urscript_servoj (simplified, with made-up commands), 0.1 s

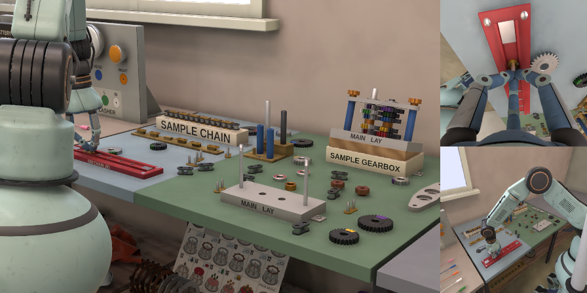R joints -46 39 98 -19 42 99, 348 348 35, 3 -12 -99, 78 -62 10, 1, tips 0 -7 146, 8 5 146, -8 5 146. Torso joints 258. Base. Camera -628 -909 480, 73 62 -28, 64 -77 -1
servoj([-0.7976, 0.6812, 1.7117, -0.3243, 0.7361, 1.7196])
rq_move(253)
set_thumb([0.000, -0.007, 0.146])
set_index([0.008, 0.005, 0.146])
set_middle([-0.008, 0.005, 0.146])
set_torso([0.258])
set_base([0.000, 0.000, 0.0000])

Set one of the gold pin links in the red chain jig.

servoj([-0.7973, 0.6824, 1.7113, -0.3248, 0.7355, 1.7200])
rq_move(255)
set_thumb([0.000, -0.001, 0.143])
set_index([-0.005, -0.001, 0.139])
set_middle([0.006, -0.001, 0.138])
